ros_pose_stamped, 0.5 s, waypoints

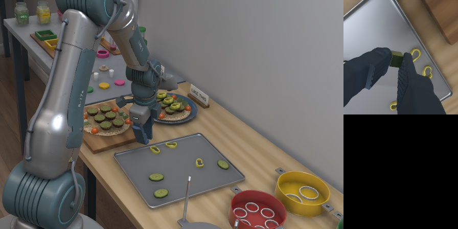R 503 130 88, 20 6 -98, 94 27 21, 15. Base. Camera -392 -594 868, 70 50 -52, 62 -78 9
pose: {position: {x: 0.5034, y: 0.1296, z: 0.0878}, orientation: {x: 0.600, y: 0.793, z: 0.083, w: 0.063}}
gripper: {position: 0.0149}
base: {forward: 0.0000, left: 0.0000, turn_left: 0.000}

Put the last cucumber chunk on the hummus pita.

pose: {position: {x: 0.4831, y: 0.3155, z: 0.0836}, orientation: {x: 0.775, y: 0.624, z: 0.066, w: 0.083}}
gripper: {position: 0.0122}
base: {forward: 0.0000, left: -0.0001, turn_left: 0.000}
